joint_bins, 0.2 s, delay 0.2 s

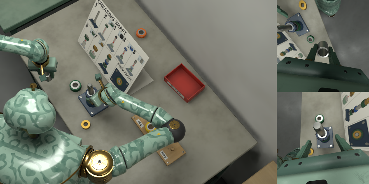R joints 92 46 -95 128 -129 61 7, 427 -55 147, 25 53 -81, 90 -44 0, 80. L joints 136 38 -116 121 141 -89 118, 394 151 248, 1 0 -100, -32 95 0, 35. Torso joints 311. Base. Camera -235 -474 1760, 41 14 -90, 35 -94 2

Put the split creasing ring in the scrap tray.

125 122 127 123 124 127 130 185 128 128 128 128 128 128 128 0 128 128 128 128
